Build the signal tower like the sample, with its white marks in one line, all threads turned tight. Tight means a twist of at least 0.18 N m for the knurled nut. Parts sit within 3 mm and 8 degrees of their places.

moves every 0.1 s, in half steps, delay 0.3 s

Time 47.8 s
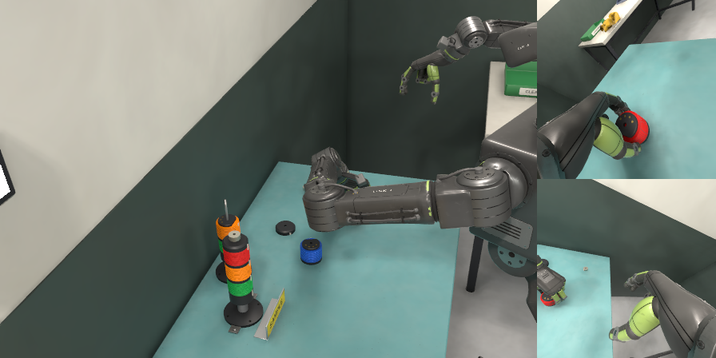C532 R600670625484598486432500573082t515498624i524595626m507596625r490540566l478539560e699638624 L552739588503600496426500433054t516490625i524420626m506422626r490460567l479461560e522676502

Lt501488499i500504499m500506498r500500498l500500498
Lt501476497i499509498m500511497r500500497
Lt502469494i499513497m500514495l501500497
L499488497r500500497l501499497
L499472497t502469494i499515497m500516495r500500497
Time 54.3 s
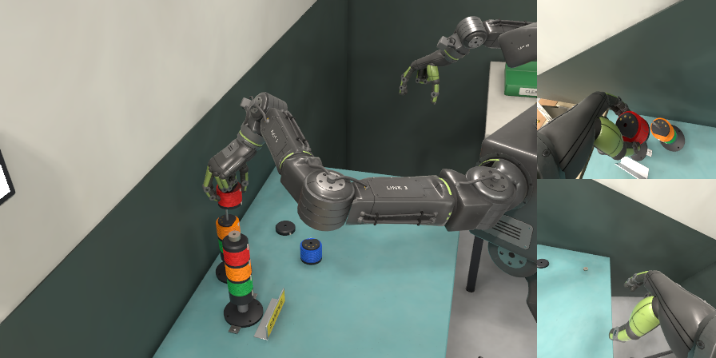C532 R600670624485598486432500573082t515498624i524595626m507596625r490540566l478539560e699638624 L467679528499600505594499534049t515489625i524424625m506426625r490458556l478459551e518643462

L496524510
L503530499
L502536497
L501546498
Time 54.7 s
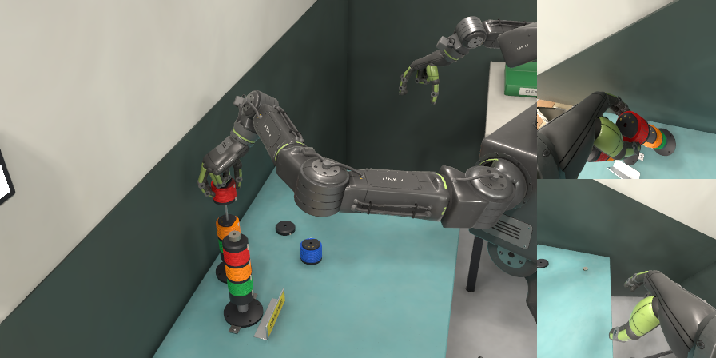C532 R600670625485598486432500573082t515498624i524595626m507596625r490540566l478539560e699638624 L463682536500600505594499534049t515489625i524424625m506426625r490458556l478459551e517642471

L503554499
L503544499
L501526498e499504502
L503516499
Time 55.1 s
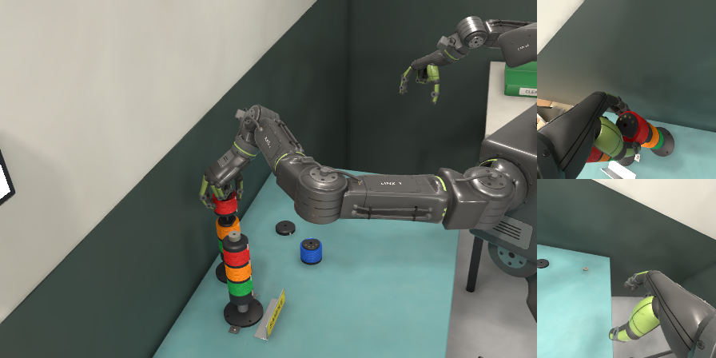C532 R600670624484598486432500573082t515498624i524595626m507596625r490540566l478539560e699638624 L463691536499600505594499534049t515489625i524424625m506426625r490458556l478459551e517646470

L503510499
L503506499
hold
hold
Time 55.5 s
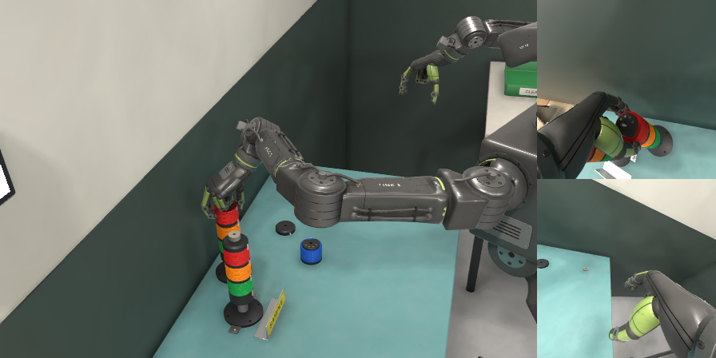C532 R600670624485598486432500573082t515498624i524595626m507596625r490540566l478539560e699638624 L463698536499600505594499534049t515489625i524424625m506426625r490458556l478459551e516648470

Lt500484498i500507499m500508498
Lt500501500i500501500m500501500
Lt500502500i500498500m500498500
Lt500504500i500496500m500496500
Lt500508500i500488500m500486500r500501502l500501501
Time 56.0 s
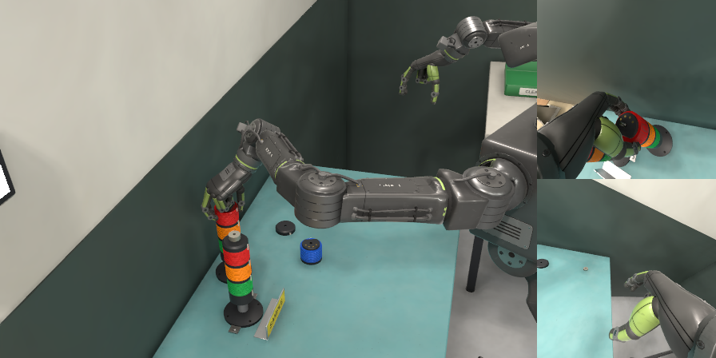C532 R600670625485598486432500573082t515498624i524595626m507596625r490540566l478539560e699638624 L463698536499600505594499534049t515489624i524424625m506426625r490458556l478459551e516648470

Lt500516499i500481500m500479500r500503503l501503503
Lt500510500m500483500r500501506l501502505
Lr500501504
Lt500499500i500498500r500500503
Lr500500502l500499503
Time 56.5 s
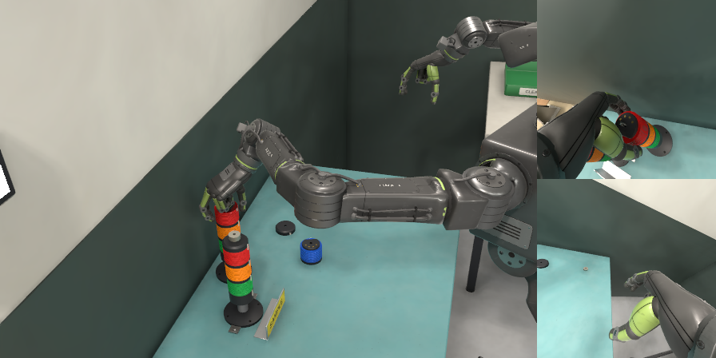C532 R600670625485598486432500573082t515498624i524595626m507596625r490540566l478539560e699638624 L463699536499600505594499534071t515499625i524412625m506413625r490459558l478460552e516649470

L501496498t500499500r500500502
Lr500500502l500500503
L502486497r500500502
L504470493r500500502
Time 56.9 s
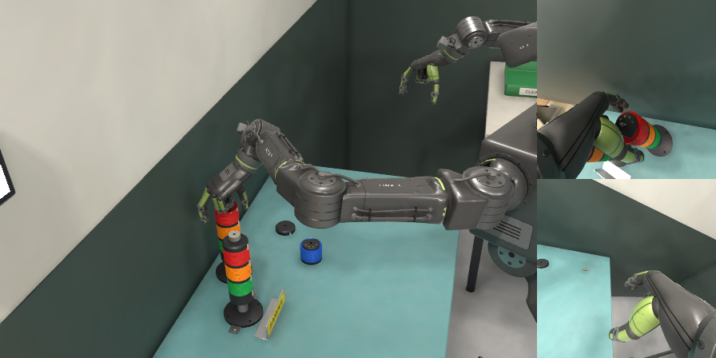C532 R600670625485598486432500573082t515498624i524595626m507596625r490540566l478539560e699638624 L463699536499600505594499534085t515503624i524403625m506404625r490460563l478460557e516649470

L505450491r500500502
L507432488
L523432486500504500500
L552448488498512499500
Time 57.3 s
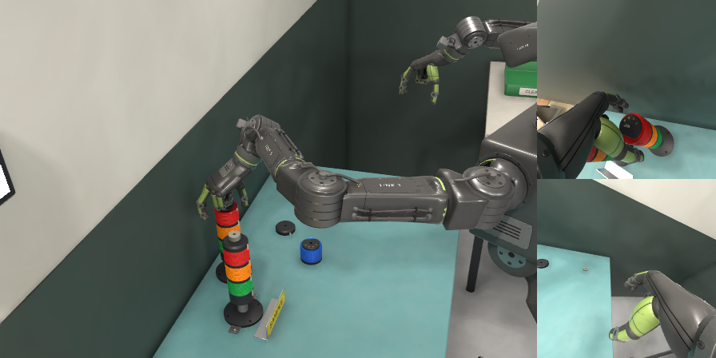C532 R600670625485598486432500573082t515498624i524595626m507596625r490540566l478539560e699638624 L463694535499600505594499534084t515503624i524404625m506404625r490460565l478461559e517648469

L578476492498520499500e507492462
L592502503498526499500e507498462
L592528519498530499500e503508476
L582548534498530499500e498512499
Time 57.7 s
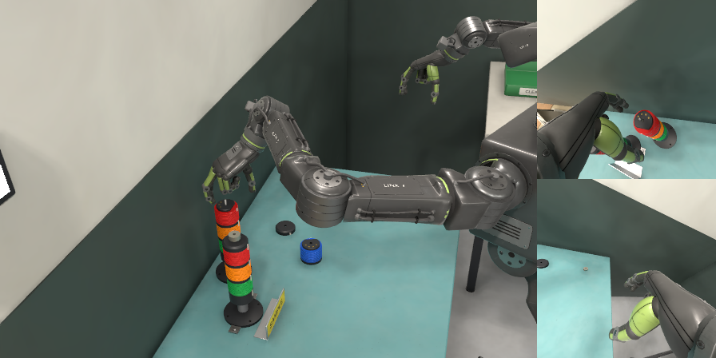C532 R600670625485598486432500573082t515498624i524595626m507596625r490540566l478539560e699638624 L471682533500600505596499528084t515503624i524404625m506404625r490460566l478461559e518644465

L566564545497530501500
L553570554497528501500
L547572557498528499500
L541572559500528500500
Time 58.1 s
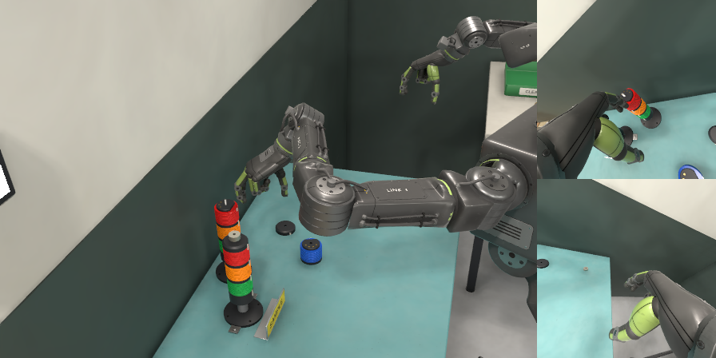C532 R600670624485598486432500573082t515498624i524595626m507596625r490540566l478539560e699638624 L489690538500600503600499507084t515503624i524404625m506404625r490460566l478461559e518645460

L535572562500526500500
L527572566500524500500e495520558
L515570571500522500500e498518564
L505568576499520502500
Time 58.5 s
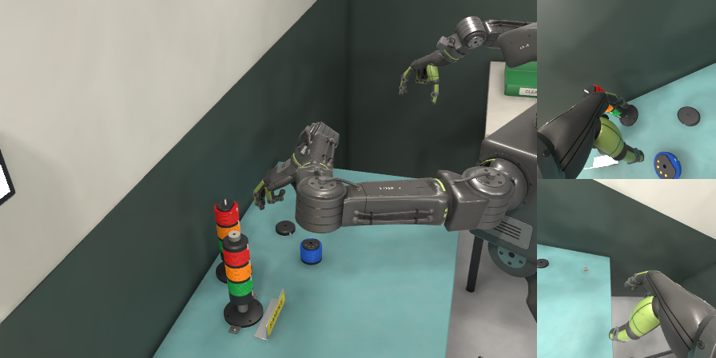C532 R600670625485598486432500573082t515498624i524595626m507596625r490540566l478539560e699638624 L499706551501600502599500486084t515503624i524404625m506404625r490460566l478461559e516650468

L499562574499518502500
L494556571502516501500
L492546559502512501500
L496532540502510501500
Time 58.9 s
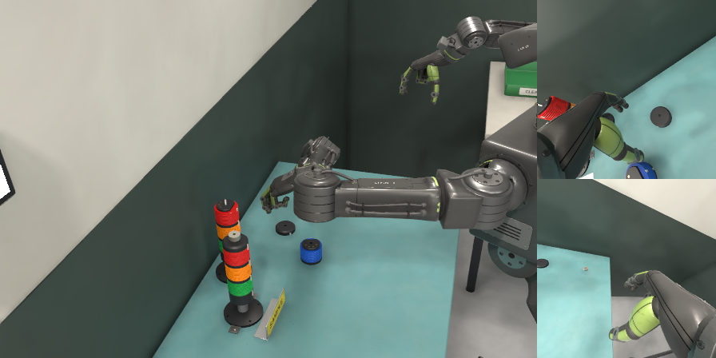C532 R600670625485598486432500573082t515498624i524595626m507596625r490540566l478539560e699638624 L501722567501600500595499470084t515503624i524404625m506404625r490460566l478461559e516655482

L498516522
L497504508
hold
hold
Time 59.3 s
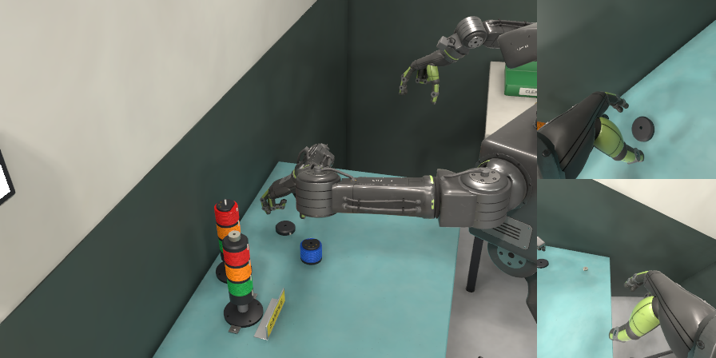C532 R600670625485598486432500573082t515498624i524595626m507596625r490540566l478539560e699638624 L500732579500600500592500461084t515503624i524404625m506404625r490460566l478461559e517661493

hold
hold
L499498497
hold
L500498496
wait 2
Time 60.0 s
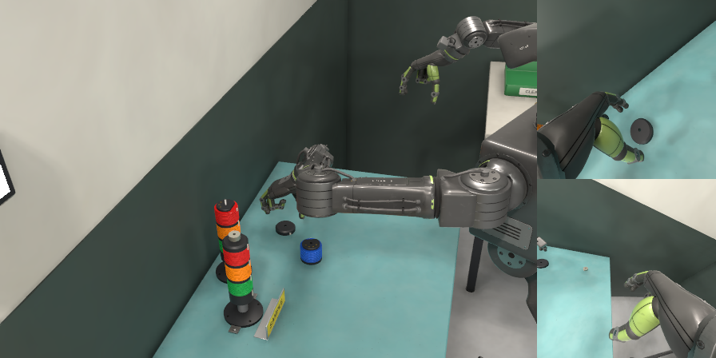C532 R600670625484598486432500573082t515498624i524595626m507596625r490540566l478539560e699638624 L500732579500600501592500461084t515503624i524404625m506404625r490460566l478461559e518661494

hold
L497514498t500495500i500505500m500505500
L495532497
L498542499497502501500t500495500i500505500m500505500
L501544503t500496500e507520516
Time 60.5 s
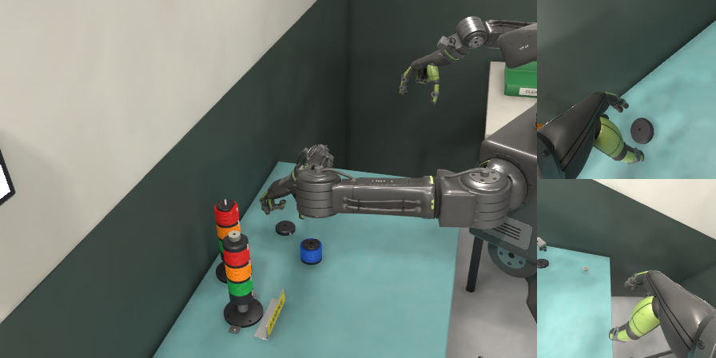C532 R600670625485598486432500573082t515498624i524595626m507596625r490540566l478539560e699638624 L500732579500600501592500461084t515503624i524404625m506404625r490460566l478461559e518661494

L501536503500500500500t500489501i499506501m500506500r500499498l501500498e506516513
L500526500t500496500i500502500m500502500r500499500l501500500e504510509
L501514498t500502500i500499500m500499500r500500501
Li500497499m500498500
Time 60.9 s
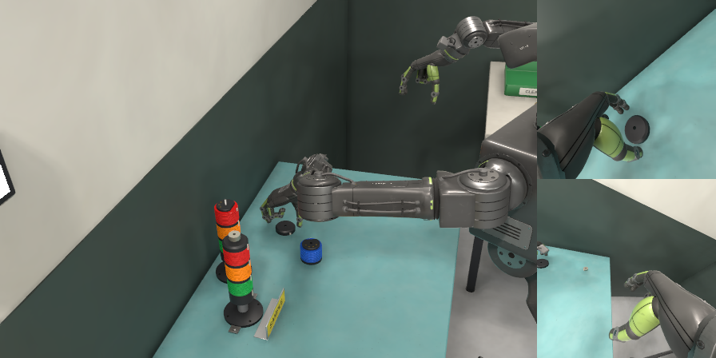C532 R600670625485598486432500573082t515498624i524595626m507596625r490540566l478539560e699638624 L499741579500600499592500461073t515497624i524409625m506409625r490460566l478461559e518666496

Ll500500501
hold
Lt500496500i500506500m500505500
Lt500496500
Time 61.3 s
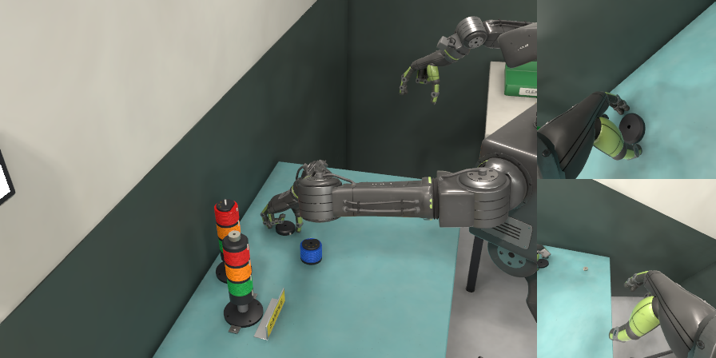C532 R600670625484598486432500573082t515498624i524595626m507596625r490540566l478539560e699638624 L499744579500600500592500461070t515495625i524410625m506410625r490460566l479461559e519667497

Li500506500m500505500
Lt500497500i500506500m500505500
Lt500497500i500505500m500505500
Lt500497500i500505500m500505500
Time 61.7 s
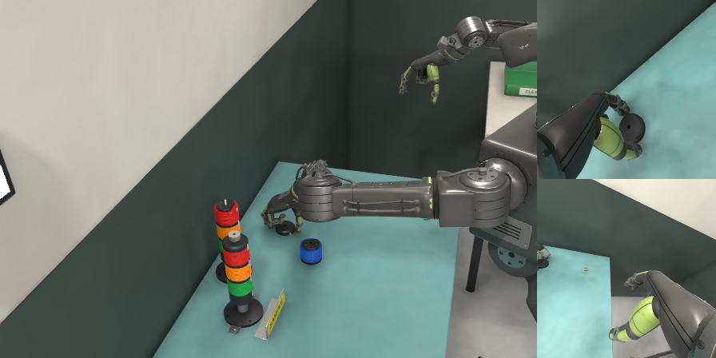C532 R600670625485598486432500573082t515498624i524595626m507596625r490540566l478539560e699638624 L499744579500600500592500461063t515493625i524415625m506415625r490460567l479461560e519667497

Lt500497500i500505500m500505500
Lt500496500i500505500m500505500
Lt500501500i500499500m500505500
Li500499500m500502500
